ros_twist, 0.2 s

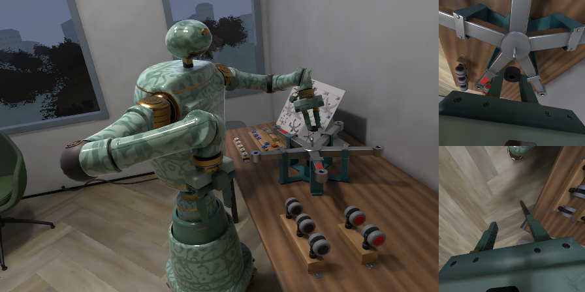R 371 -442 299, 0 0 -100, 42 91 0, 63. L 485 241 245, 27 -27 -93, 71 70 0, 32. Base. Camera 684 -954 737, -44 80 -41, 90 42 -13

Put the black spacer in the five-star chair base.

right_twist: {linear: {x: 0.000, y: 0.000, z: 0.000}, angular: {x: 0.00, y: 0.00, z: 0.00}}
right_gripper: {position: 0.063}
left_twist: {linear: {x: 0.002, y: -0.003, z: -0.054}, angular: {x: 0.00, y: 0.00, z: 0.00}}
left_gripper: {position: 0.000}
cmd_vel: {linear: {x: 0.000, y: 0.000}, angular: {z: 0.00}}
